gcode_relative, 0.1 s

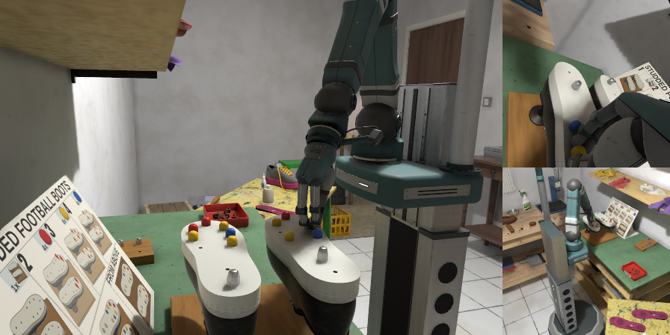R 380 318 197, 0 0 -100, 73 68 0, 9, tips 15 33 124, 24 57 125, 7 58 125. Base. Camera 637 882 409, -24 -95 -19, -97 24 1

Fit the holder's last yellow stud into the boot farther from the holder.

G91 G1 X0.1 Y0.0 Z-0.6 A0.0 B0.0 C0.0 S6.7
M100 (thumb) 0.0 -3.6 0.6
M100 (index) 0.5 1.6 0.1
M100 (middle) 0.4 2.0 0.5
